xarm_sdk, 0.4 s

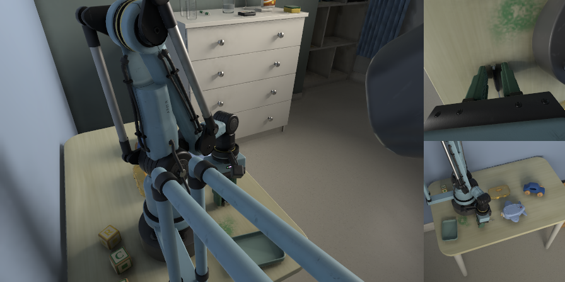R 151 36 15, -6 -12 -99, -100 0 7, 28. Camera -97 -412 526, 36 76 -54, 90 -44 -1
arm.set_servo_cartesian([150.6, 36.1, 15.5, 176.2, -7.1, -89.4])
arm.set_gripper_position(251)

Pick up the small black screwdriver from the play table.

arm.set_servo_cartesian([150.6, 36.0, 15.1, 176.2, -7.1, -89.4])
arm.set_gripper_position(197)
